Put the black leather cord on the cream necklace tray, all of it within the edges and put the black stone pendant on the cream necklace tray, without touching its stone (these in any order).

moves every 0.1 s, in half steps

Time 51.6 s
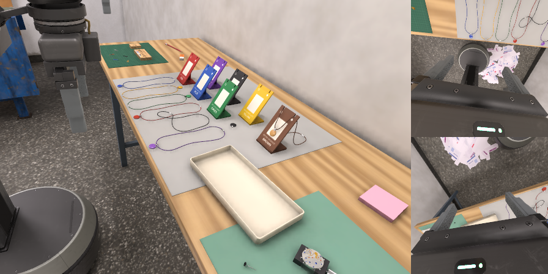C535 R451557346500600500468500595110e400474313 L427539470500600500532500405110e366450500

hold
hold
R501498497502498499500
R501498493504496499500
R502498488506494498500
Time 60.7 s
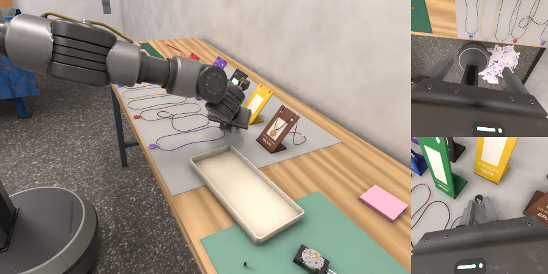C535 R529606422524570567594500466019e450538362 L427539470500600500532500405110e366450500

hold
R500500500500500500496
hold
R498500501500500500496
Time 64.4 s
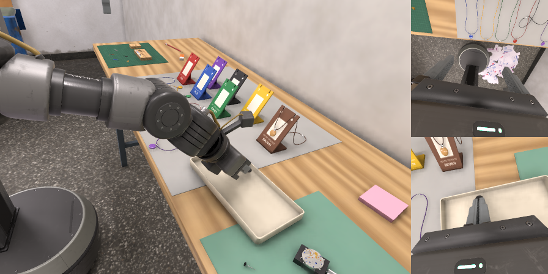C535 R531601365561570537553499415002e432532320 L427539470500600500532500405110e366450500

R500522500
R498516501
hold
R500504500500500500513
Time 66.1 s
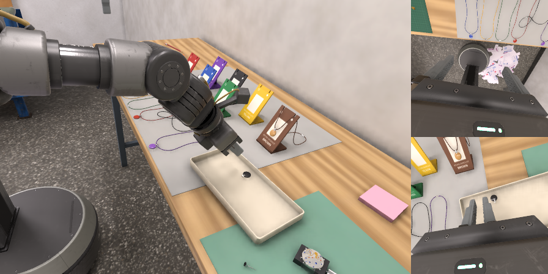C535 R524592375554577534546507411015e433526320 L427539470500600500532500405110e366450500

R427496598500526537500e533468551
R426502596499526535500e537470561
R427504598499526535500
R426504596498528533500
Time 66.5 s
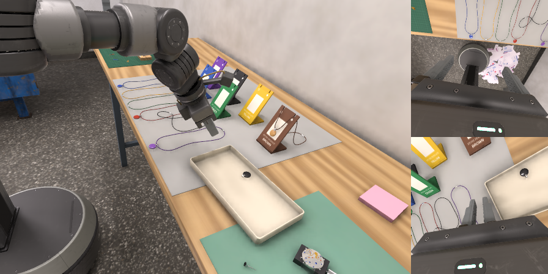C535 R510592393541588526527515405015e439521330 L427539470500600500532500405110e366450500

R425504599496530534500
R425504599494530533500
R427502598494530533500
R426502596493530531500e530468613
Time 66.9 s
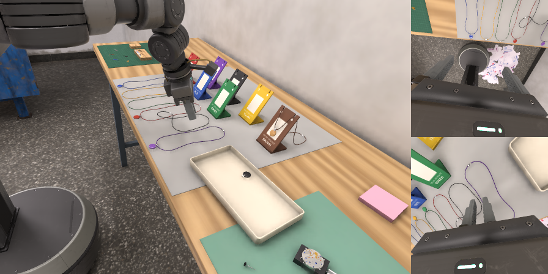C535 R496593411526595516504515401015e446518347 L427539470500600500532500405110e366450500

R426502596490530530500e521454619
R426502596490530530500e513446624
R428502595490530528500e506454629
R430508590489530526500e499464627
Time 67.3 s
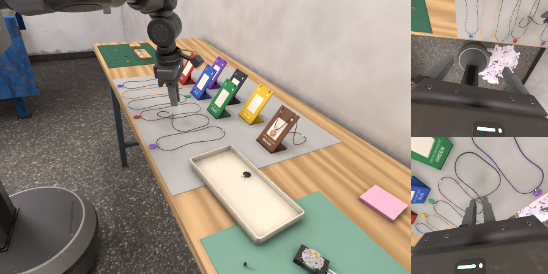C535 R482593429510599506482508402015e449509370 L427539470500600500532500405110e366450500

R437516581488528524500e496486615
R456530556491520516500
R478538530495510509500
R494530507
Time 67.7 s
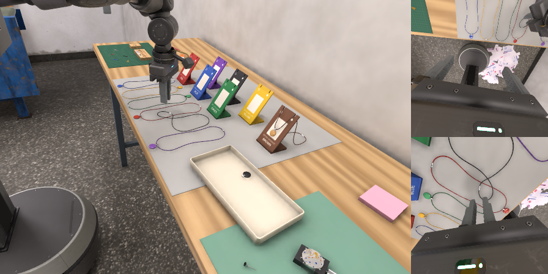C535 R475599439501600500470500404015e449509387 L427539470500600500532500405110e366450500

hold
hold
R498498501
hold
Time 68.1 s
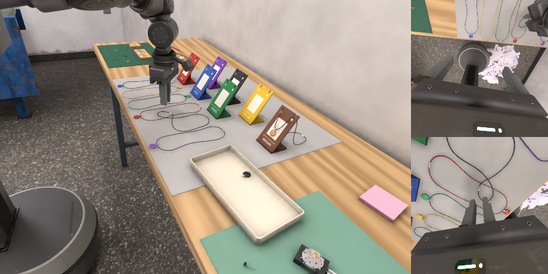C535 R475600439501600500471500404015e449510387 L427539470500600500532500405110e366450500

hold
R500516500500492500500
R500530500500484500500
R500540500500482500500
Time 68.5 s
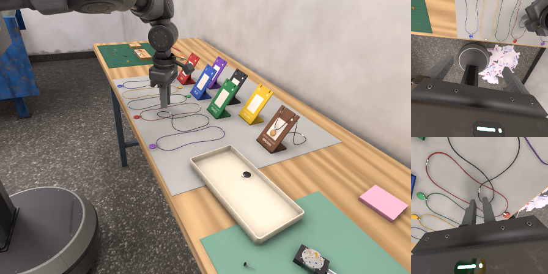C535 R475603439501600500477500403015e449512387 L427539470500600500532500405110e366450500

R501536502500488500500
R501528502500494500500
R500520500
R500512500
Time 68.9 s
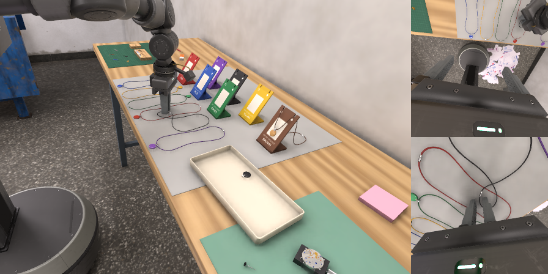C535 R475608439501600500481500402015e450515388 L427539470500600500532500405110e366450500

hold
hold
hold
R500502500500500500485
hold
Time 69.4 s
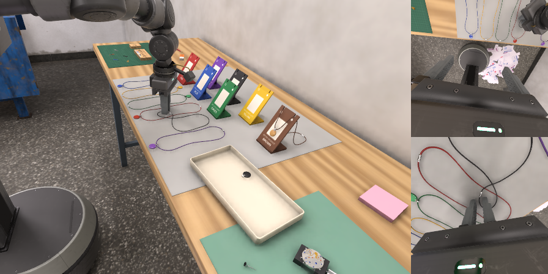C535 R475608439501600500481500402015e450516388 L427539470500600500532500405110e366450500

hold
hold
R500500500
R500488500
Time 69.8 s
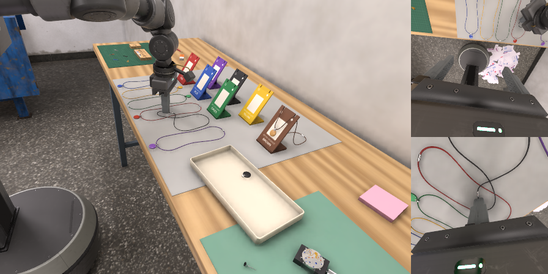C535 R475608439501600500481500402000e450516388 L427539470500600500532500405110e366450500

R502470499
R507450497501502497500
R512436493502504495500
R521420487503506492500
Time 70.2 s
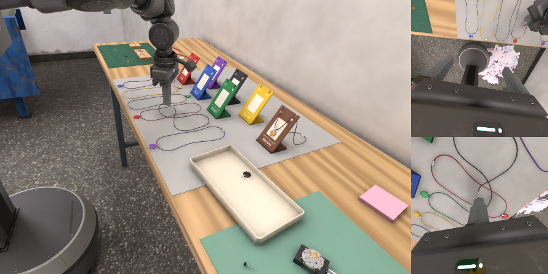C535 R477599438503600501479501402000e449511386 L427539470500600500532500405110e366450500

R528410484504506490500
R533404480506508487500
R535398480506508487500e477424470
R537396479506508487500e473420474
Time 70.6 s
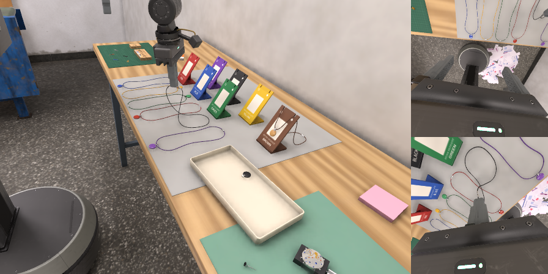C535 R482583435510599504475506403000e446499380 L427539470500600500532500405110e366450500

R537394479505508485500e471426477
R539394478507510484500e474440474
R539398474507510486500e474446474
R542404466506510487500
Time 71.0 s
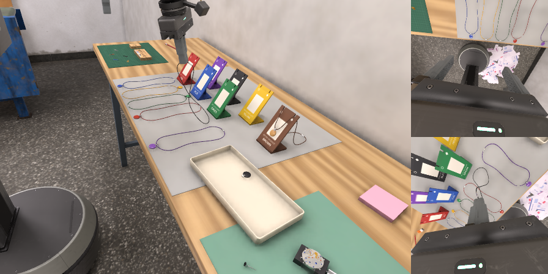C535 R490560430521598508470514406000e441487375 L427539470500600500532500405110e366450500

R545410456505510485500
R550422441502512484500
R553436427502512484500
R554456414501512487500
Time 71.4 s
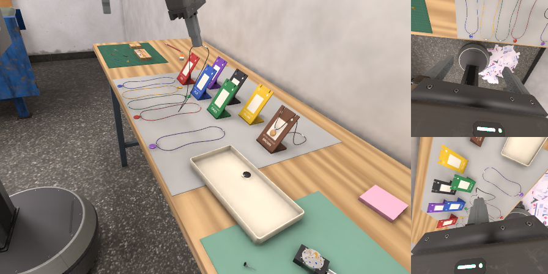C535 R500546419531595508464519408000e437480369 L427539470500600500532500405110e366450500

R555474405499514487500
R553490399497514488500
R553496399496512489500
R551500400496512489500
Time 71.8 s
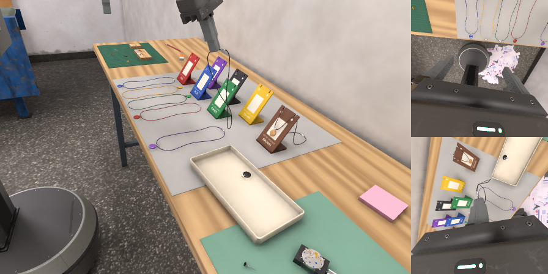C535 R510544399538592504458521411000e436481360 L427539470500600500532500405110e366450500

R551500400497512488500
R550502398497512488500
R550502398497512488500
R550502398497512488500
